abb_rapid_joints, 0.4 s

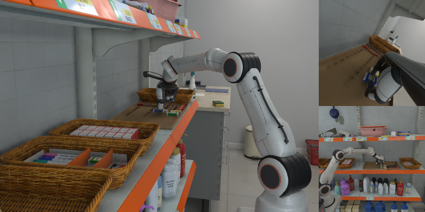R joints 46 27 72 -37 47 35, 578 -587 28, 17 -10 -98, 22 -97 14, 10, tips 24 44 155, 25 88 157, 9 62 92, -14 58 82, -31 58 74. Torso joints 404. Base. Camera 224 937 357, 22 -96 -19, -97 -23 1
MoveAbsJ [45.8,27.2,71.9,-37.0,46.8,34.6], vmax, fine, tool0;
g_MoveTo 10.0;
Set_thumb [24.5,43.5,154.8];
Set_index [24.8,87.9,156.9];
Set_middle [9.0,61.7,92.2];
Set_ring [-13.7,58.3,82.1];
Set_little [-30.5,58.2,74.4];
Set_torso [403.8];
Set_base [0.0,0.0,0.0];

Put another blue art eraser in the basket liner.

MoveAbsJ [38.8,18.4,79.8,-44.1,54.1,39.5], vmax, fine, tool0;
g_MoveTo 0.0;
Set_thumb [25.5,52.5,151.8];
Set_index [25.8,80.0,153.7];
Set_middle [9.0,63.7,90.2];
Set_ring [-14.7,60.3,80.1];
Set_little [-30.5,59.2,72.4];
Set_base [0.0,-0.2,0.0];
